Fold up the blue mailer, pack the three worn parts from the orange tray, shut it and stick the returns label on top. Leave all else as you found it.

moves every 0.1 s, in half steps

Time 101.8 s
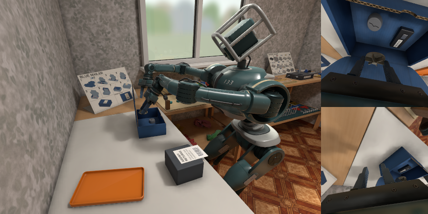C523 R469603518480591463589500454036e545563576 L469606469442580488520499402052e527556406

L499596499
L500576500e499532504
L501552499e499522504
L501526499e500512500
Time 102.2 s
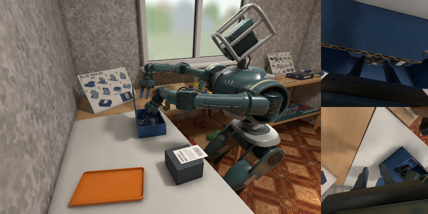C523 R469603518480591463589500454036e545562576 L469622469441580488519499402052e526564407

hold
hold
hold
L500498500500500500514
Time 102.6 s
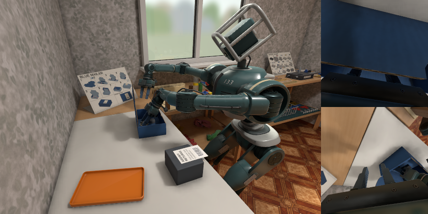C523 R469603518481591463589500454036e545562576 L469623469441580488519499402052e526565407

hold
hold
hold
hold
L500496500
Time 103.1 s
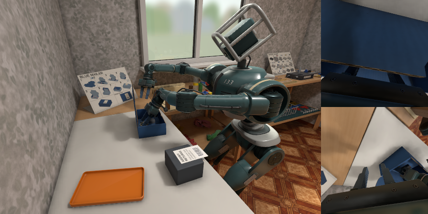C523 R469603518480591463589500454036e545562576 L469623469441580488519499402066e526565407

L500490500
hold
L500496500
hold
hold
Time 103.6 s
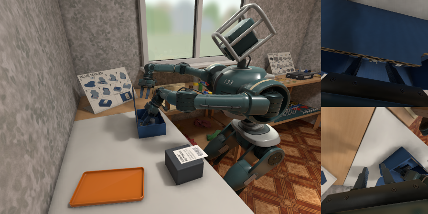C523 R469603518480591463589500454036e545562576 L469622469441580488519499402066e526564406

R500498500 L500498500
R500488500e500490500 L500488500e500488500
R500476500e500476500 L500476500e500474500
R500462500e500462500 L500464500e500462500
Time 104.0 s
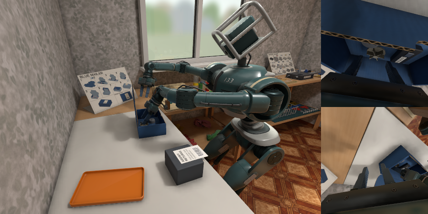C523 R469599518480591463589500454036e545560576 L469618469441580488519499402066e526562406

R500454500e500454500 L500456500e500456500
R500446500e500450500 L499446501e500450500
R500444500e499450499 L500442500e500448500
R500450500e500454500 L500448500e500452500
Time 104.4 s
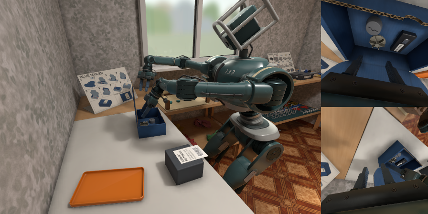C523 R469588518480591463589500454036e545550576 L469607469441580488519499402066e526551406

R500456500e500456500 L500456500e500456500
R500454500e500454500 L500456500e500454500
R500454500e500454500 L500456500e500454500
R500454500e500454500 L500452500e500454500
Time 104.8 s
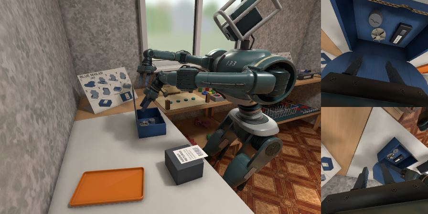C523 R469578518480591463589500454036e545541576 L469597469441580488519499402066e526542406

R500458500e500456500 L500456500e500456500
R500458500e500456500 L500458500e500458500
R500458500e500458500 L500460500e500458500
R500458500e500458500 L500458500e500456500
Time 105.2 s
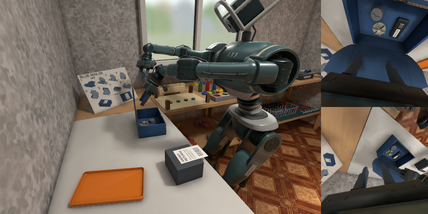C523 R469569518480591463589500454036e545531576 L469588469441580488519499402066e526533406

R500458500e500456500 L500456500e500456500
R500460500e500456500 L500460500e500458500
R500468500e501460501 L500468500e500462500
R500480500e501472501 L500480500e501474499
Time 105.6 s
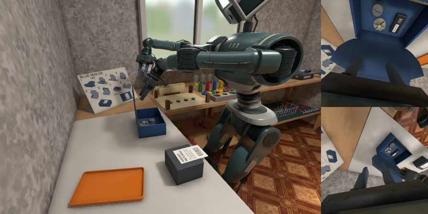C523 R469562518480591463589500454036e545522576 L469580469441580488519499402066e526524406

hold
hold
hold
hold
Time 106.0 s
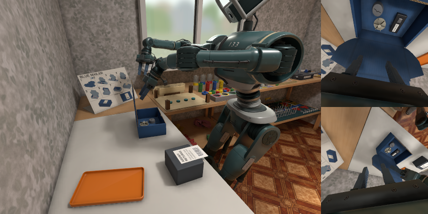C523 R469562518480591463589500454036e545521576 L469580469441580488519499402066e526523406

hold
R487512491496484502500 L518492455498526493470
R472524483490468502500 L541482408496552486500
R467532477487460502500 L551476379499564483500e523466314
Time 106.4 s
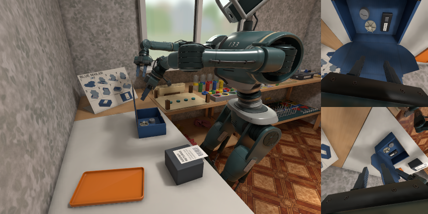C523 R466565516486589456595498468036e542522574 L475578457445583500496497400049e526520392

R469530478489460504500 L554476382499566480500
R471532482489460504500 L557476385497566482500
R469532481489460504500 L557478385497566482500
R468532479489460504500 L551478385499568483500
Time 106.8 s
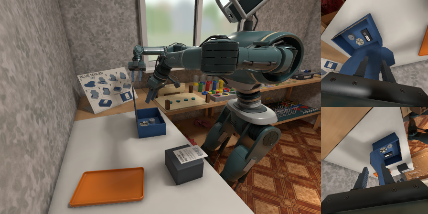C523 R460571511500584445600498497036e533526567 L486573433461589521450499413036e537517358

R470532479489460504500 L542480393500568484500
R476536479492466503500 L508490419505570494500e561518428
R483538477495474503500 L468504448513570503500e530532466
R491536476496484502500 L436514476522568511500e500546497
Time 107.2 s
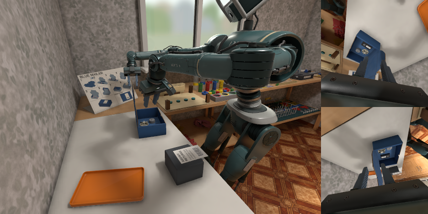C523 R455579506512580441598500520036e523531555 L485572418478588542415504448036e549520342

R499536477 L423520493524564516500
R502528480 L430532510521550516500
R503526481 L449544522513536512500
R503522484 L471548530507520507500
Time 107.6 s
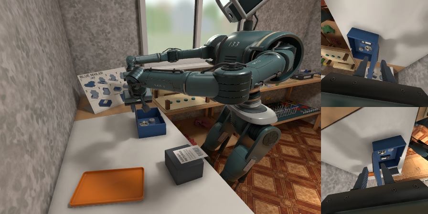C523 R456585502513580441598500521036e522534552 L472579421487580559402500478036e544532349

R502520486 L485542532
R503518487 L493536529
R503516487 L496532523
R502508491 L498518511
